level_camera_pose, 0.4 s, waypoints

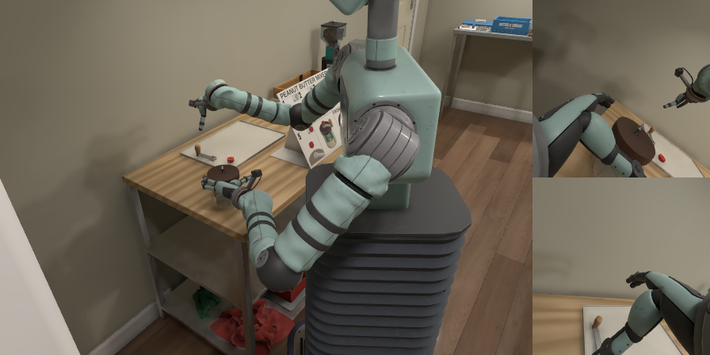R -264 577 1336, -40 90 17, -21 -27 94, 81, tips 12 -24 95, 18 103 96, 4 103 97. L -140 640 1036, 2 14 99, 100 0 -2, 81, tips 13 30 91, 17 -108 92, 4 -109 92. Base. Camera 779, -2 53 85, 100 4 0
R434644584460590517479473594081t500500500i500500500m500500500 L465660509502514599600500498081t500500500i500500500m500500500 B500500500

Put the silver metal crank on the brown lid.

R431644590462591519486474596081 Lt500501500
